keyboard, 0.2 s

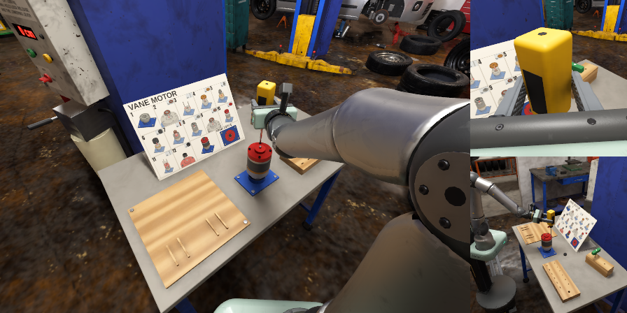R 88 341 567, -14 17 98, 99 0 14, 55. Base. Head 2 45. Camera 645, 0 71 71, 100 0 0

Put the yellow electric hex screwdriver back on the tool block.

> x10
